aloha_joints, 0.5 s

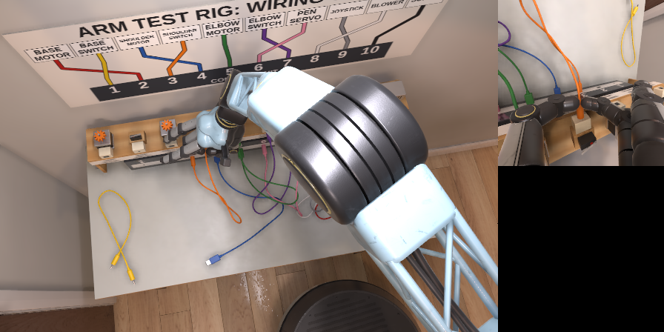R joints -28 60 -12 90 60 39 -106, 732 350 142, -3 40 -91, 22 89 39, 1, tips 0 -15 159, 30 101 174, 0 10 161, -30 95 176. Torso joints 765. Base. Camera 362 338 1157, 28 -8 -96, -27 -96 0
[-0.482, 1.051, -0.207, 1.577, 1.050, 0.678, -1.858, 0.01, 0.000, -0.015, 0.159, 0.030, 0.101, 0.174, 0.000, 0.010, 0.161, -0.030, 0.095, 0.176, 0.765, 0.000, 0.000, 0.000]

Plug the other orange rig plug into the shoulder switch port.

[-0.482, 1.056, -0.208, 1.568, 1.045, 0.682, -1.854, 0.00, 0.000, -0.003, 0.151, 0.030, 0.109, 0.169, 0.000, -0.009, 0.148, -0.030, 0.099, 0.174, 0.765, 0.000, 0.000, 0.000]
